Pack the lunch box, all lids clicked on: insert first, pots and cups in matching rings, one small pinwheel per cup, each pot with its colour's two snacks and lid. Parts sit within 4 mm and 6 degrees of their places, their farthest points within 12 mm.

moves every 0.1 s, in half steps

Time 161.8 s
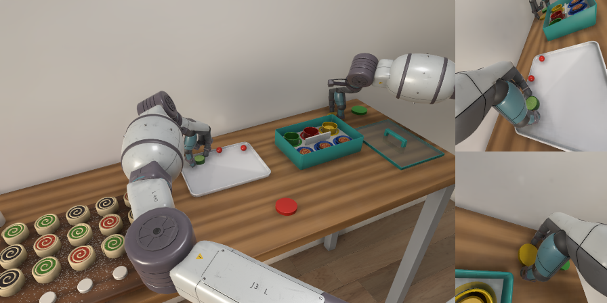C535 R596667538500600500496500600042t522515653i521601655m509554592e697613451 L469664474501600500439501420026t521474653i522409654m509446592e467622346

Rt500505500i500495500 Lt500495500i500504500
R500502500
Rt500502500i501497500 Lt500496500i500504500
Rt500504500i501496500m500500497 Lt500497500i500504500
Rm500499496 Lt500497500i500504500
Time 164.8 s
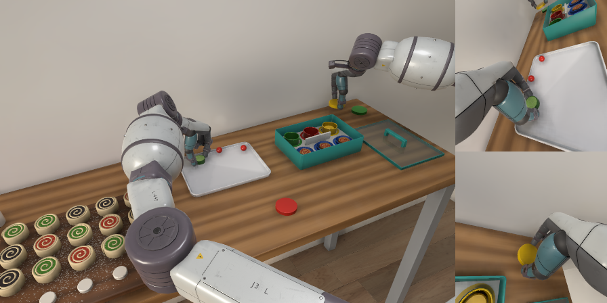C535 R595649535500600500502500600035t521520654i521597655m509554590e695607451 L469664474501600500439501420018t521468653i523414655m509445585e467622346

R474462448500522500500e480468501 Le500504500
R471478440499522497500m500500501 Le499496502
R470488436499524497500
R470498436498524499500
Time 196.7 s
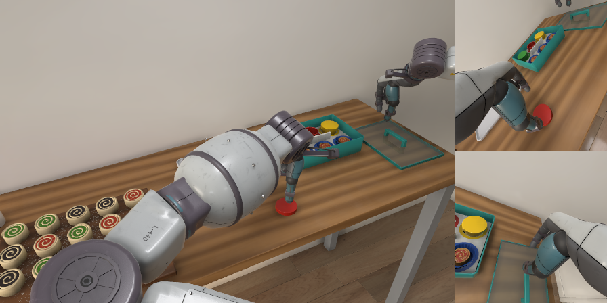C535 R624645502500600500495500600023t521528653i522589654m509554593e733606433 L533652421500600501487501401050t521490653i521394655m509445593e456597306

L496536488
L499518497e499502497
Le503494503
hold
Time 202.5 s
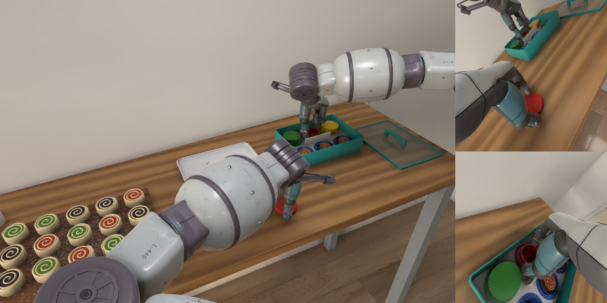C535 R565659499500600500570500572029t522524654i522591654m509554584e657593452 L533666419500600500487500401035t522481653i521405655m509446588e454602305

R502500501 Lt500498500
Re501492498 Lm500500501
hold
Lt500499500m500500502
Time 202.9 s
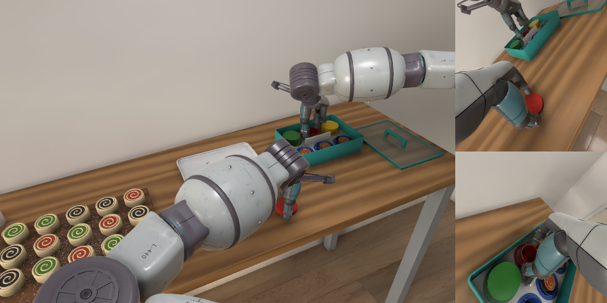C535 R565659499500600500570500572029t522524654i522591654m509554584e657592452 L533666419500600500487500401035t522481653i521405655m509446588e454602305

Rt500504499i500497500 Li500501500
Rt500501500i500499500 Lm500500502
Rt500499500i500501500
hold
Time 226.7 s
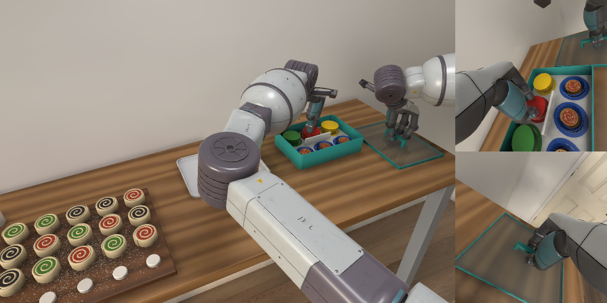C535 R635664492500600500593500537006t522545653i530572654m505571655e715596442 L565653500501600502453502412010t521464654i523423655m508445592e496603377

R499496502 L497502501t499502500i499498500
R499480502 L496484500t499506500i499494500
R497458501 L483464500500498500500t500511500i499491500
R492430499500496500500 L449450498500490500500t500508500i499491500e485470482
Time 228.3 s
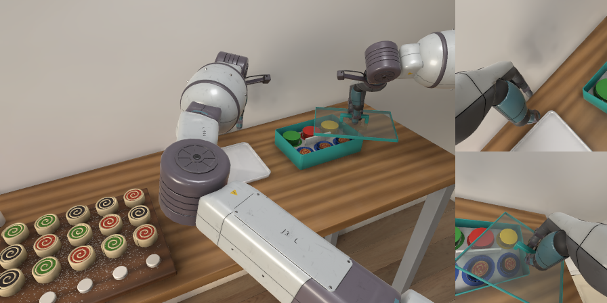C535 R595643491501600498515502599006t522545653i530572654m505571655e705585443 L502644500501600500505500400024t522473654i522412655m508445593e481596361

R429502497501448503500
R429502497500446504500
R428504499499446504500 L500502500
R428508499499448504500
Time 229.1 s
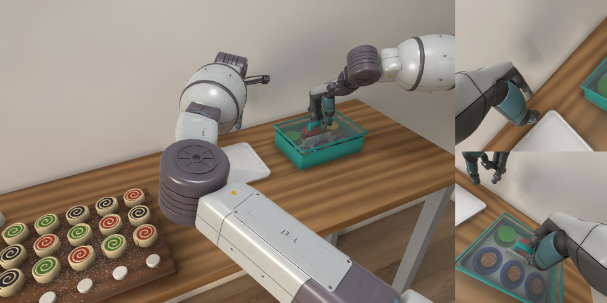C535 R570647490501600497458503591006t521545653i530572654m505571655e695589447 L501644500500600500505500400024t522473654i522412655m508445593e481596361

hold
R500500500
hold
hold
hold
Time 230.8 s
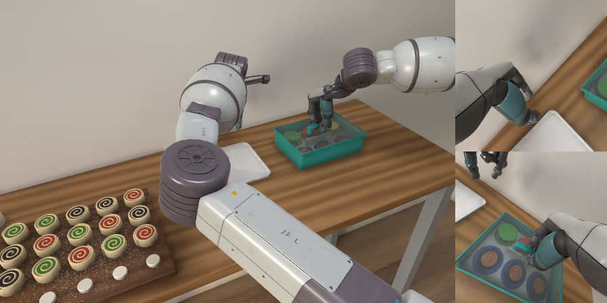C535 R569650490504600496459505591006t521545653i529572654m505571655e693590448 L501644499500600500505500400024t522473654i522412655m508445593e481596361

R504502495502500501500
R503504497503500503500
R501506498502500505500
R500506500
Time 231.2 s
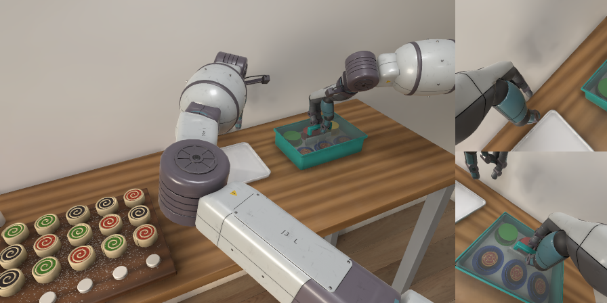C535 R570651490502600498459503591006t521545653i529572654m505571655e695591448 L501644499500600500505500400024t522473654i522412655m508445593e481596361

hold
R498500499
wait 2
R500502500t500507498i500496499m501497499
Rt500502500i500499500m500499500
Rt500499500i500501500m500501500
hold
Rt500499500i500501500m500501500
Rt500499500i500502500m500502500
Rt500496500i500504500m500504500
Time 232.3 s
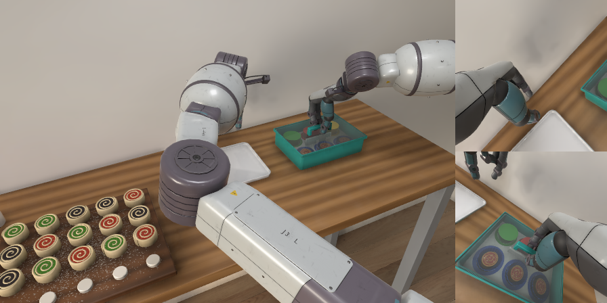C535 R569651490502600497459503591009t521544653i530573654m505573655e695591448 L502644499500600500505500400024t522473654i522412655m508445593e481596361

Rt500491500i500509500m500509500
Rt500489500i500511501m500510500
Rt500490500i500511501m500509500
Rt500496500i500509501
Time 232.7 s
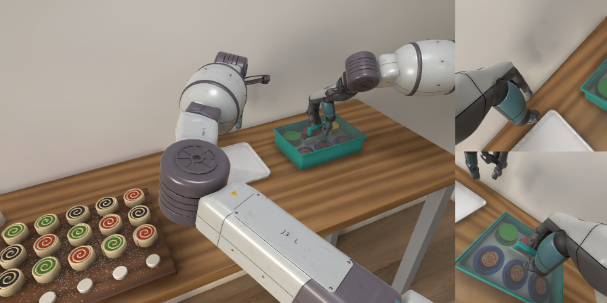C535 R569651490502600498459503591030t521533653i530583654m505583654e695591448 L501644499500600500505500400024t522473654i522412655m508445593e481596361

Rt500501500m500499500
Rm500497500
Rt500503500
Ri501503501m500498500
Ri501502501
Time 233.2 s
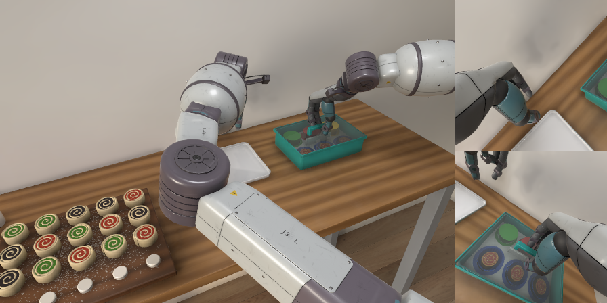C535 R569651490502600498459503591028t521535653i530585654m505581654e695591448 L502644499500600500505500400024t522473654i522412655m508445593e481596361

hold
R500502500500500500500i500501501
hold
R498504499
R500506500i500501500
R500512500i501500500
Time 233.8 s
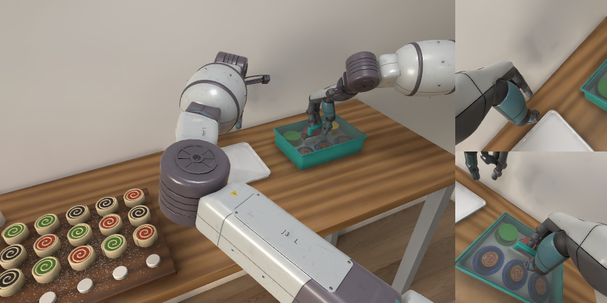C535 R569651490501600498459502591026t521536653i530585655m505580654e695591448 L502644499500600500505500400024t522473654i522412655m508445593e481596361

R499520502i501500500
R500526500
R500532500i500500501
R500538500
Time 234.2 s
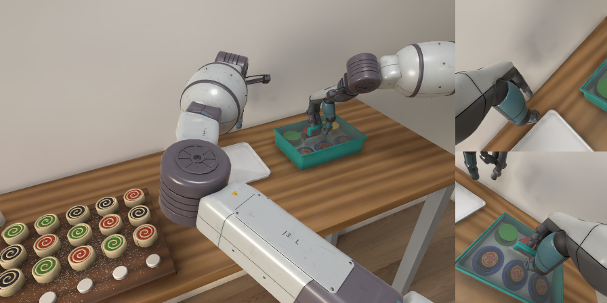C535 R569651490500600499459501591026t521536653i530584655m505580654e695592448 L502643499500600500505500400024t522473654i522412655m508445593e481596361

R500542500t501504499i500498499m500499499
R500548500t501508498i500496499m500498499
R499550502t501509498i500494498m500497499
R499550502t502509498i500493499
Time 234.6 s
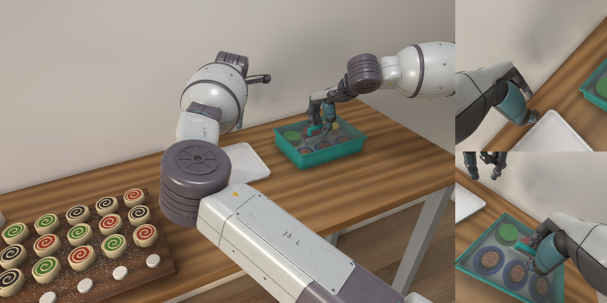C535 R569651490500600499459501591025t520537653i529585654m505578653e695592448 L502643499500600500505500400024t522473654i522412655m508445593e481596361

hold
hold
R499542502t502506499i500495500m500502501e495502502
R499532502t501496500i501502500m500510501
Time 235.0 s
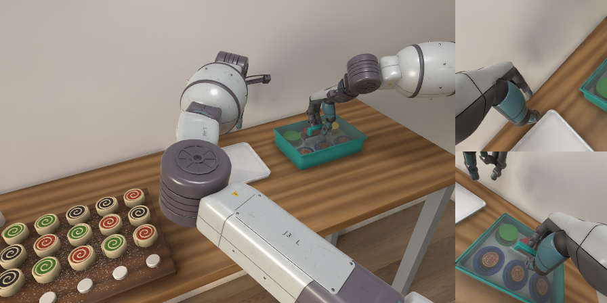C535 R569651490499600499459500591021t521540652i529583654m505578654e695592448 L502643499500600500505500400024t522473654i522412655m508445593e481596361

R499516502t501483501i501511500m500517501
R500496500t500478502i501515501m500514501
R500476500t500477501i500517501m500514501
R500456500t500488500i500511501m500510500
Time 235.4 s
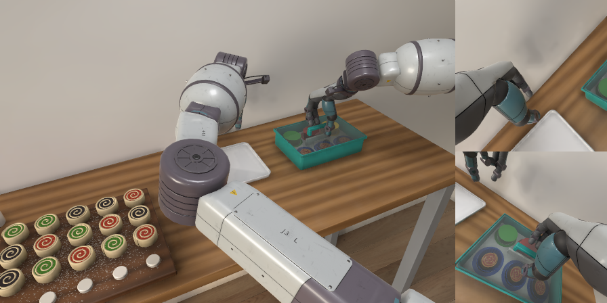C535 R569648490501600498459503591060t521518653i530599654m505596655e695591448 L501644500500600500505500400024t522473654i522412655m508445593e481596361

R503444499t500497500i500502500m500505500
R510440497t500501500m500501500e506472489
R536430496t500502500i500497500
R566426494
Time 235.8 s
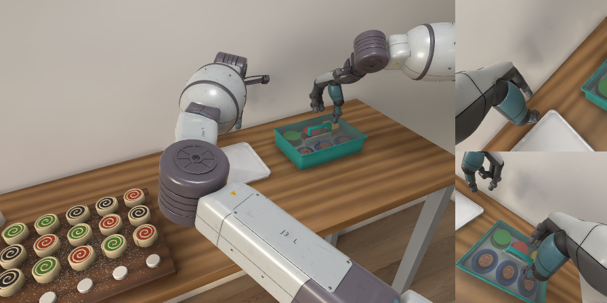C535 R572637489502600498459503591062t521517653i530599655m505599654e697585445 L501644499500600500505500400024t522473654i522412655m508445593e481596361

R595448492i500499500e582524479
R606482490
R589504495
R559510496
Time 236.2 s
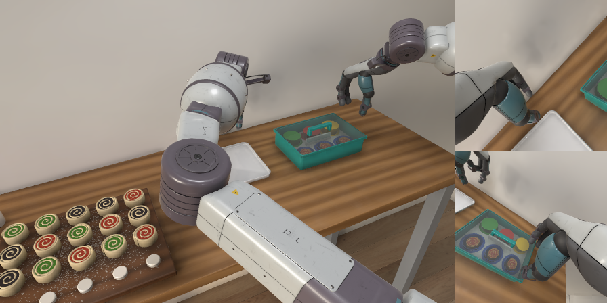C535 R594630487501600498459502591061t521517653i530598655m505599654e715591440 L502644500500600500505500400024t522473654i522412655m508445593e481596361

R525508496
R505504498
hold
hold
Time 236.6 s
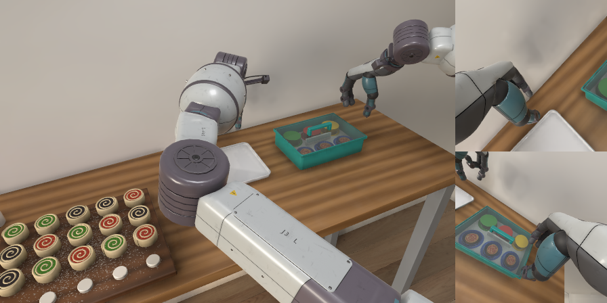C535 R595631487501600498459503591061t521517653i530598655m505599654e718592439 L501644499500600500505500400024t522473654i522412655m508445593e481596361

hold
hold
hold
hold
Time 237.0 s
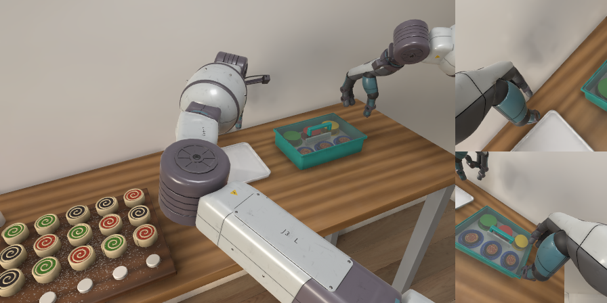C535 R595631487502600498459503591061t521517653i530598655m505599654e718592439 L501644499500600500505500400024t522473654i522412655m508445593e481596361

hold
hold
hold
hold
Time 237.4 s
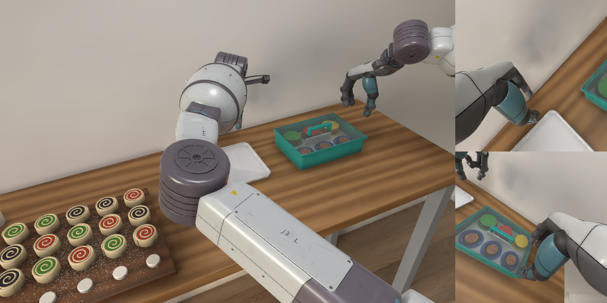C535 R595631487502600498459503591061t521517653i530598655m505599654e718592439 L501644499500600500505500400024t522473654i522412655m508445593e481596361

done
